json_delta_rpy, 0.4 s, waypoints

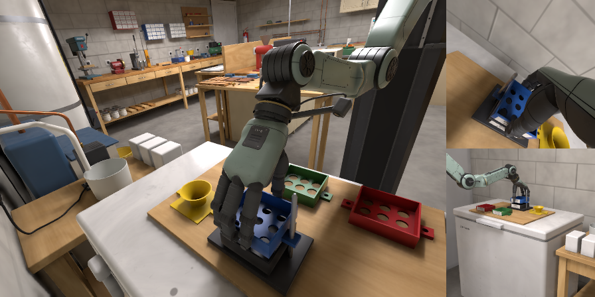R 786 -222 92, 1 1 -100, 99 -15 1, 100, tips 20 -2 149, 27 116 151, 5 116 150, -16 116 146. Camera 1037 -111 373, -72 -51 -46, -53 84 -10

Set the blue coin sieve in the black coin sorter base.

{"arm": {"position": {"x": 0.1, "y": 0.5, "z": -13.9}, "rotation": {"roll": -0.1, "pitch": -0.2, "yaw": -0.1}, "grip": 0.74, "thumb": {"thumb_x": -0.1, "thumb_y": 10.0, "thumb_z": 1.0}, "index": {"index_x": 0.0, "index_y": -5.0, "index_z": 1.0}, "middle": {"middle_x": 0.0, "middle_y": -2.0, "middle_z": 0.0}, "ring": {"ring_x": 0.0, "ring_y": -2.0, "ring_z": 0.0}}}
